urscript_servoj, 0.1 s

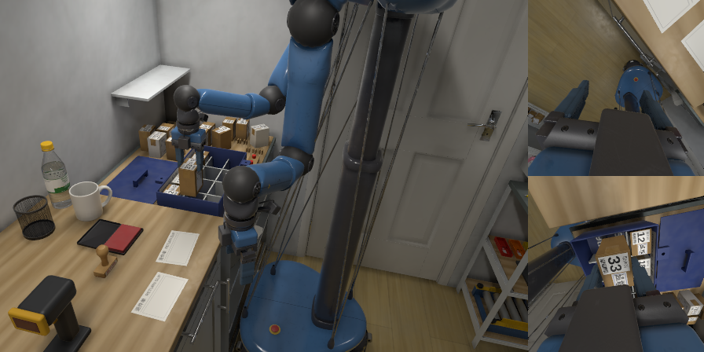R joints -48 26 82 0 -107 -42, 418 160 1023, 0 0 -100, 100 0 0, 54. L joints 75 -6 119 0 -113 -40, 160 510 1000, 0 0 -100, 56 -83 0, 94. Torso joints 833. Base. Camera 11 1117 1639, 14 -83 -53, -98 -21 6
servoj([-0.8354, 0.4506, 1.4241, 0.0028, -1.8754, -0.7347]) # right
rq_move(109) # right
servoj([1.3044, -0.1048, 2.0797, -0.0020, -1.9768, -0.7058]) # left
rq_move(0) # left
set_torso([0.833])
set_base([0.000, 0.000, 0.0000])

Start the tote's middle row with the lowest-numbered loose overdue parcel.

servoj([-0.8358, 0.4390, 1.3502, 0.0026, -1.7906, -0.7342]) # right
rq_move(116) # right
